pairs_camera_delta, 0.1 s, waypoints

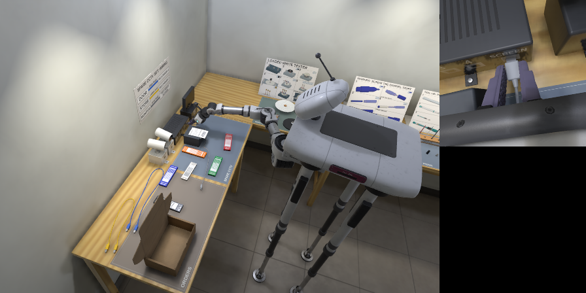R -202 -168 1902, -68 35 64, 31 -66 69, 19. Base. Camera 1276, 6 -71 -70

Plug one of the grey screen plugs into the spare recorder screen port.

position x=-9 y=-3 z=+1 rotation rx=-0.1 ry=-0.2 rz=+0.2 grip=-19 | base forward=+0 left=+0 turn_left=+0.0
